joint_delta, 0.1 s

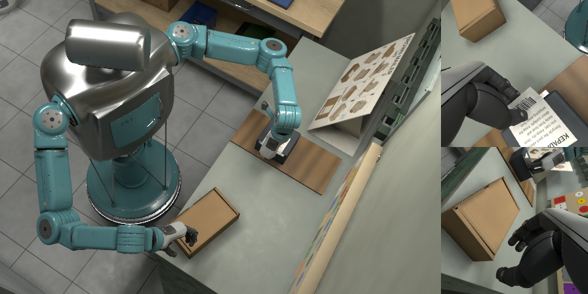R joints 65 33 -31 95 77 -85 -55, 578 -165 972, 37 3 -93, 1 100 4, 40, tips 15 20 124, 21 74 125, 4 75 125. L joints 92 48 -72 92 88 -96 -31, 511 286 948, -13 48 -87, -24 83 50, 3, tips 15 -37 125, 21 -55 125, 4 -55 126. Torso joints 239. Base. Camera 829 -365 2209, -30 36 -88, 67 74 8

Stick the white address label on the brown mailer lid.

R500500500500500500500499t500500500i500500500m500500500 L502498501498501497501498t500495500i500499500m500499499 B500500500
